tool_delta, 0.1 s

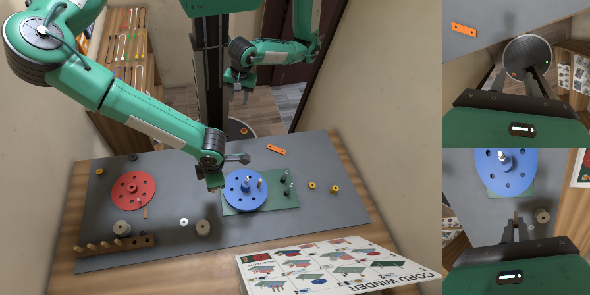R -25 693 325, 0 100 0, 25 0 -97, 10. L 67 669 668, 0 100 0, -94 0 34, 44. Base. Camera 851, 0 83 56, 100 0 0

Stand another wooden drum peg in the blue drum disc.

R553485492500500500490 L500500500 B500500500
